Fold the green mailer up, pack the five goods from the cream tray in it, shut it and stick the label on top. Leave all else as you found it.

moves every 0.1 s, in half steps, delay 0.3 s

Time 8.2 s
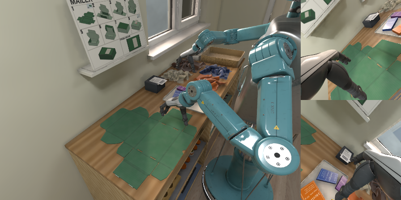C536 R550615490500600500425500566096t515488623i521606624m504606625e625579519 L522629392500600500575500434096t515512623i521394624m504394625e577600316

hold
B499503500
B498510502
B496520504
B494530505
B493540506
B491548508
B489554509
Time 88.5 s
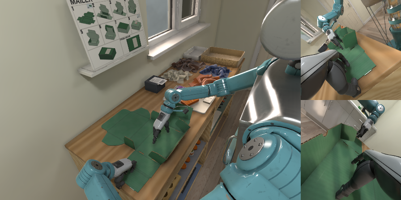C536 R506667401499600500428499431065t515491624i515599626m506543572e591620436 L468667344505600507444509418026t517482607i516425608m506456574e495617270

L499530508507500495500
L499530506
Ri500501500 L499524506
L503514508
Rm500500501 L508512511t499500500
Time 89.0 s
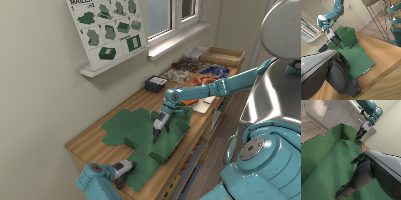C536 R506667401499600500428499431065t515491624i515599626m506543573e591620436 L468671345507599510444512418026t517482607i516425608m506456574e496619271

R503532500 L512512516
R502532499t500506502i501498501m500500499 L514510520
R502532499t500508502i501497501m500500497 L514508520500502497500
Rt500509502i501497501 L513506518499502498500
Rt500512503i501495501m500500497 L513502518497502500500t499495499
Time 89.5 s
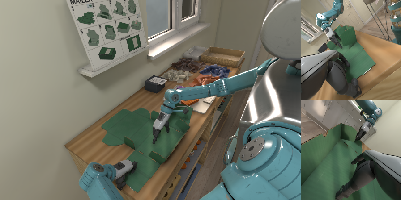C536 R506668400499600500428499431066t515490624i514598626m506543573e591620436 L469671346506599509444511418028t517484607i516425608m506456574e496619272

Rt501517503i501491501m500500497 L513496518497502500500t499494498
Rt501518504i501490502m500500497 L513490518497502502500t499493498
Rt501519504i501489502m500500497 L514484520495500503500t499491496
Rt500516503i500493501m500500497 L515478521493500505500t499490495
Rt500514503i500495501m500500497 L516474523492500506500t499489495
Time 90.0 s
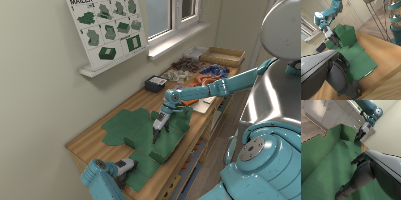C536 R506667400498600499428498431065t515489623i515596626m506544569e591620436 L470671347504600506444507418032t516487609i516425608m506456574e496619273

Ri501497500m500500497 L516474523489502505500t500490494
Rt501510502i501499500m500501498 L520476528489502505500t499490494
Rt501508502i501501500 L522478531489502505500t499490494
R508536501t501506502i501503500 L523482533491502504500t499491494
R510536503t501505501i501504499m500500502 L526488536491502504500
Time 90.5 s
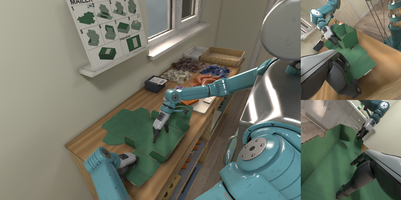C536 R506667400498600499428498431061t514492624i514592627m506544564e591620436 L470664348498600497444496417028t517484608i516425608m506456574e494617273

Rm500500503 L523494533492502506500
R508534504t501508502i501499500 L516506523t498497498
R508534504m500500499 L508512511497500500500t498500500
Ri501500500
Lt498502501
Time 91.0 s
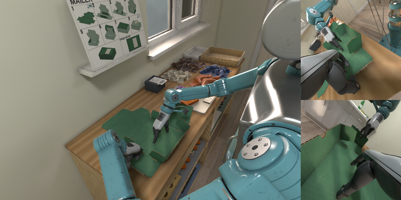C536 R506667400498600500428499431061t514492624i514593627m506544566e591620436 L474657353491599489444486418019t518475602i516425608m506456574e491615277

Rt501509502i501498501 Lt498503502
Rm500501499 L501516504t498504502
L494520495502500496500t498505502
L480526475507500493500t498504502
L468536462515502487500
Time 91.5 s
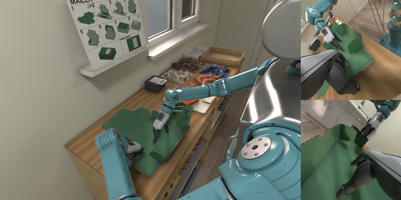C536 R506667400498600500428499431061t514494625i514594627m506544564e591620436 L475657353490599488445485418022t517477604i516425608m506456574e491615278

L464546457523502481500t500501501
L471550467528500477500t501500500
L488548487530500476500
L504534509528500477500t501499500
L515516524526500481500
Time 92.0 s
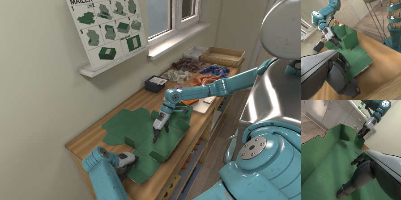C536 R506667400498600500428499431061t514494625i514595627m506545563e591620436 L469666345503600504443505418027t515482607i516425608m506456574e494617271

L518492529521500485500
L518468529515500490500
L518450529503500498500
L522438534490500507500
L527434542479500515500
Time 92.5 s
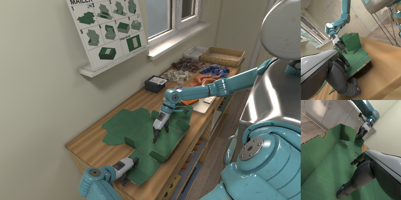C536 R506667400498600500428499431061t514494625i514595627m506545563e591620436 L472668350518595524446530421026t516482607i516425608m506456574e498621274

L533436550472500520500
L538442556471500521500
L544452565469500522500
L548464571469500522500
L552478576469500522500t500499499
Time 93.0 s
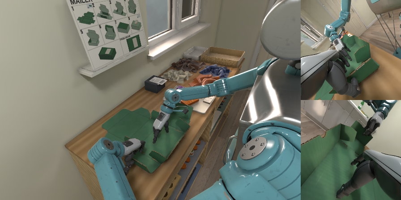C536 R506667400498600500428499431061t514494625i514595627m506545563e591620436 L480652360507599510444512418027t516482607i516425608m506456574e494618275

L546490568472500520500
L531500547480500514500
L515492524
L503468508505500497500
L498448501513500491500
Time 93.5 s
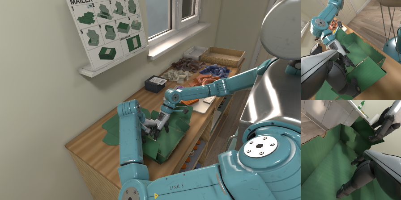C536 R506667400498600500428499431061t514494625i514595627m506545563e591620436 L491645376488598484444480419026t517482606i516425608m506456574e489613297

L496444501515500487500
L479456512516500488500
L441474530518504494500
L410490542519504499500
L402502545517504500500
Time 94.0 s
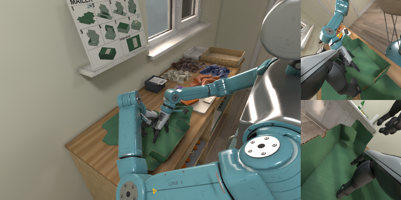C536 R506667400498600500428499431061t514494625i514595627m506545563e591620436 L493634378493599490444488418026t516481606i516425608m506456574e488610300

L406524538514504502500
L414556525
L433564513
L465540506
hold
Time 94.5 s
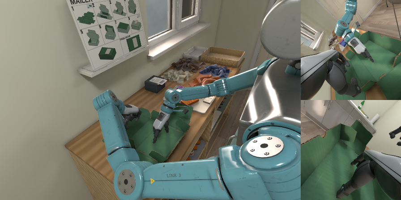C536 R506667400498600500428499431061t514494625i514595627m506545563e591620436 L471635388494600505441500420026t516481606i516425608m506456574e486605306

hold
hold
hold
L497504502
hold
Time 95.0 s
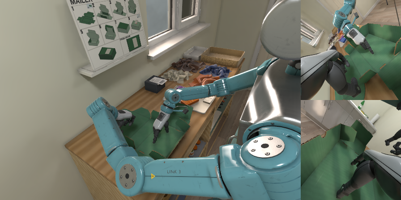C536 R506667400498600500428499431061t514494625i514595627m506545563e591620436 L465641388493600505441500420026t516481606i516425608m506456574e487605310

L497504502
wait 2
Lt500501501i500499501
Lt501504508i500494510m499500510
Lt501513515i501482516m499492529
Lt499523516i502474514m498464546
Lt497526510i504478507m499441540
Lt498519503i503491502m499446522
Li503497500m499471506
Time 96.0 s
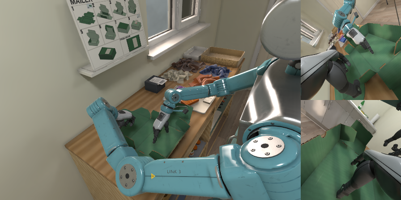C536 R506667400498600500428499431061t514494625i514595627m506545563e591620436 L465641388493600505441500420041t517489617i516412621m505454594e487605310

Li502499499m500488499
hold
L497508502t500496501i500505501m500504499
L497516502t500490501i500509500m500511500
L500524503t500485501i500508499m500512500
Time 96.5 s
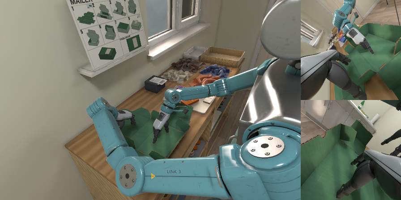C536 R506667400498600500428499431061t514494625i514595627m506545563e591620436 L465641388493600505441500420096t515512623i521397625m504396626e487605310

L498526504t500487500m500512500
L498526504t500489500i500507499m500512500
L497526502t500488500i500512500m500512500
L498528501t500487500i500513500m500512500
L497530502t500488500i500512500m500512500
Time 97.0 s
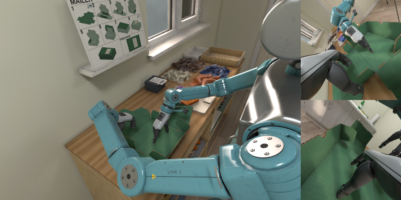C536 R506667400498600500428499431061t514494625i514595627m506545563e591620436 L465646389493600505441500420073t515496624i521408625m504409625e488606310

L497530502t500490500i500512500m500512500
L498530501t500491500i500512500m500512500
L498530501t500491500i500512500m500512500
L498532501t500490500i500507500m500505500
L498526501t500494500i500505500m500505500
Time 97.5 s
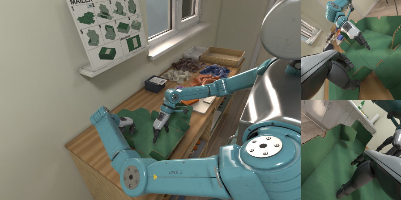C536 R506667400498600500428499431061t514494625i514595627m506545563e591620436 L465653389493600505441500420035t515479625i521429625m504430625e489609311

L497514502t500496500i500504500
Li500502500m500501500
L497502502t500491498i500506499m500503499
Lt500498500i500501500m500501500
Lt500494498i500504499m500503499
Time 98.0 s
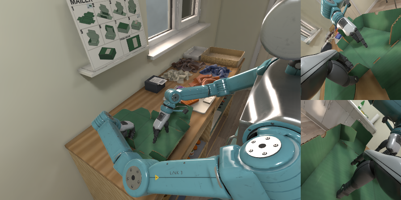C536 R506667400498600500428499431061t514494625i514595627m506545563e591620436 L465658389493600505441500420018t515470625i521438625m504438625e490610311

Lt500499500i500502500m500503500
Lt500497500i500504500m500504500
Lt500499501m500504501
Lt500498501i500504501m500504501
Lt500497500i500504500m500505500
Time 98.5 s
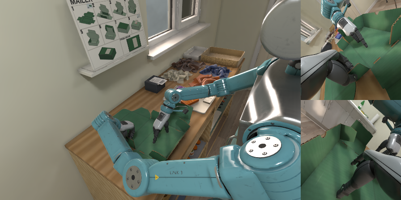C536 R506667400498600500428499431061t514494625i514595627m506545563e591620436 L465658389493600505441500420008t515464623i521442625m504441625e490610311

Lt500496500i500505500m500506499
Lt500495500
Lt500496499i500503499m500501499
Lt501489496i500506497m500502498
Lt501484493i499510495m500504497
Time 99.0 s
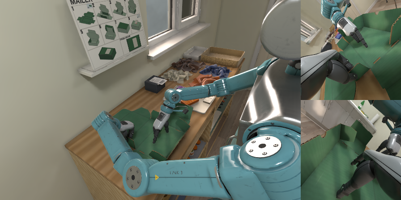C536 R506667400498600500428499431061t514494625i514595627m506545563e591620436 L465658389493600505441500420001t515463625i521447626m504447626e490610311

hold
Li499511496m500506498
hold
hold
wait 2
L503496498500498500500
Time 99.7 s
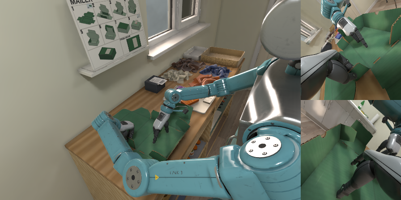C536 R506667400498600500428499431061t514494625i514595627m506545563e591620436 L465658389493600505441500420000t515461624i521448625m504448625e490610311

L510490493
L520484486
L528482480e495510462
L534484476e496512456
L542490473e501516453
L545498470507500507500t504484495
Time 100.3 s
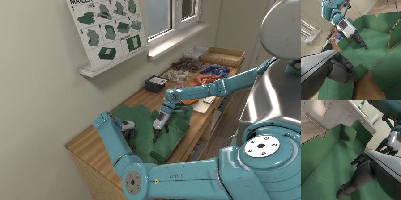C536 R506667400498600500428499431061t514494625i514595627m506545563e591620436 L467656388492600505441500419000t515461624i521448625m504448625e490612308

L546508467514500517500
L543516467519502526500
L539522472520502528500
L534526476519502526500t506484494
L529528479516500523500
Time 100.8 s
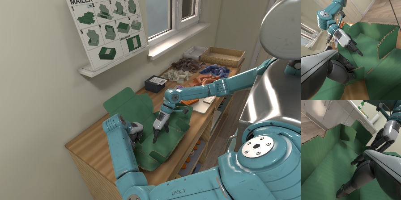C536 R506667400499600499428499431061t514494625i515595627m506545563e591620436 L477654381485598511442500419000t513461624i521449625m504448625e491617293

L522532486512500516500
L516536491507500510500
L507538495
L499538498
L496530501
